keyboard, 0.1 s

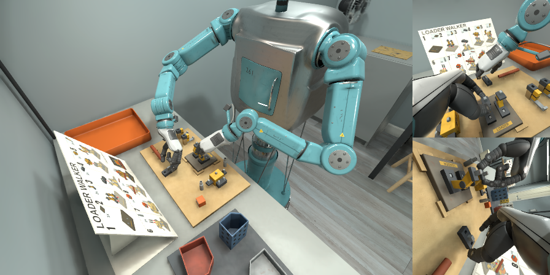R -174 606 521, -36 87 -34, 69 0 -73, 32, tips 15 15 124, 15 79 126, 6 44 74. L -37 572 555, -31 86 40, 80 1 61, 8, tips 16 -30 124, 16 -62 125, 7 -45 62. Base. Camera 1465, -3 67 74, 100 4 0

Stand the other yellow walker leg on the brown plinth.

R> f7 x15 thumb 0 6 0 index 0 -5 0 L> x8 thumb -1 8 2 index -1 -6 2
